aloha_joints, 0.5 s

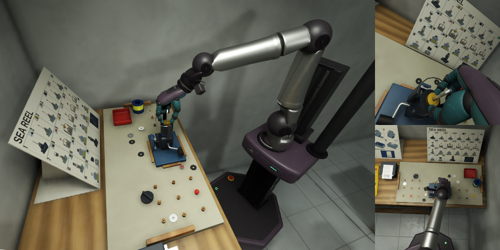R joints 43 7 11 101 5 35 -3, 491 -232 1029, 4 6 -100, 86 -50 1, 9, tips 15 30 124, 16 65 125, 7 44 67, -9 40 59, -21 40 54. Torso joints 575. Base. Camera 809 232 1484, -52 -57 -64, -79 61 9
[0.744, 0.115, 0.195, 1.760, 0.090, 0.618, -0.061, 0.10, 0.015, 0.030, 0.124, 0.016, 0.065, 0.125, 0.007, 0.044, 0.067, -0.009, 0.040, 0.059, -0.021, 0.040, 0.054, 0.575, 0.000, 0.000, 0.000]

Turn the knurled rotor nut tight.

[0.279, 0.151, -0.063, 1.717, -0.618, 0.884, 1.244, 0.00, 0.015, 0.031, 0.124, 0.015, 0.064, 0.125, 0.007, 0.045, 0.065, -0.009, 0.041, 0.059, -0.021, 0.040, 0.052, 0.575, 0.000, 0.000, 0.000]
